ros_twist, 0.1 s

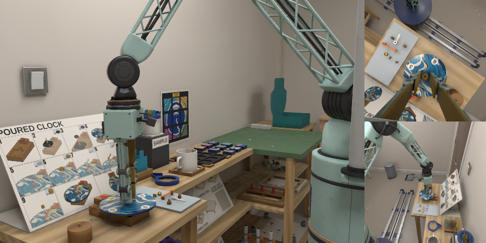R 529 541 879, -1 -1 -100, -43 90 0, 33. Camera -109 1240 1212, 54 -83 -14, -84 -54 -1

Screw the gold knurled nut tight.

twist: {linear: {x: -0.003, y: -0.001, z: 0.000}, angular: {x: 0.00, y: 0.00, z: 1.53}}
gripper: {position: 0.033}
